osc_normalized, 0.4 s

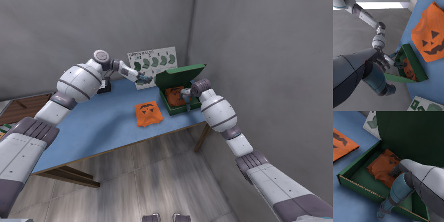R 778 -139 837, -4 -1 -100, 95 32 -4, 119, tips 21 -17 151, 30 124 155, 5 131 154. L 828 141 1037, 61 -62 -49, 72 69 2, 61, tips 22 -17 153, 30 -99 154, 6 -99 154. Base. Head 0 50. Camera 183 0 1457, 64 0 -77, 0 -100 0

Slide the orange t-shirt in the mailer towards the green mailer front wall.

[0.000, 0.000, 0.000, 0.000, 0.000, 0.000, -1.00, 0.007, 0.018, 0.004, 0.000, 0.000, 0.000, 0.006, 0.001, 0.006, 0.000, 0.000, 0.000, 0.000, 0.000, 0.000, -0.04, 0.000, 0.000, 0.000, 0.000, 0.000, 0.000, 0.000, 0.000, 0.000, 0.000, 0.000, 0.000, 0.000, 0.000]
